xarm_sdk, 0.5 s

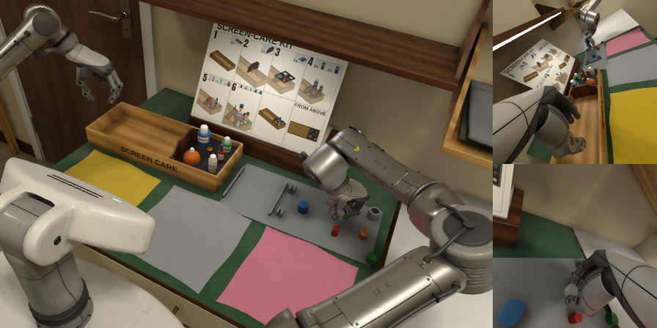R 654 -292 45, 0 0 -100, 71 -71 0, 16, tips 16 35 134, 26 70 135, 6 65 135, -11 45 61. L 621 411 190, -1 0 -100, -50 86 0, 35, tips 14 -25 134, 25 -76 135, 7 -76 135, -11 -43 71. Base. Camera -114 -281 800, 72 24 -65, 39 -92 9
right.set_servo_cartesian([653.7, -292.0, 45.2, 179.9, 0.1, 45.0])
right.set_gripper_position(129)
right.move_thumb(16.1, 35.5, 133.8)
right.move_index(25.5, 69.5, 135.2)
right.move_middle(6.5, 65.2, 134.9)
right.move_ring(-10.7, 45.0, 61.1)
left.set_servo_cartesian([621.0, 410.7, 189.7, -180.0, -0.4, -149.8])
left.set_gripper_position(287)
left.move_thumb(14.4, -25.1, 134.4)
left.move_index(25.4, -76.4, 135.5)
left.move_middle(6.9, -76.4, 135.4)
left.move_ring(-10.7, -43.5, 71.3)
base.move(0.0, 0.0, 0.0)

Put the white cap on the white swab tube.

right.set_servo_cartesian([653.2, -243.2, 94.2, 179.9, 0.2, 43.7])
right.set_gripper_position(6)
right.move_thumb(16.0, 45.1, 131.1)
right.move_index(24.5, 63.3, 134.0)
right.move_middle(6.5, 61.1, 132.9)
right.move_ring(-10.8, 47.0, 60.1)
left.set_servo_cartesian([620.8, 410.7, 189.8, -180.0, -0.4, -149.8])
left.set_gripper_position(288)
left.move_thumb(14.1, -24.9, 134.4)
left.move_index(25.6, -76.2, 135.5)
left.move_middle(7.1, -76.4, 135.5)
left.move_ring(-10.7, -43.5, 71.4)
base.move(0.2, -0.1, 0.0)
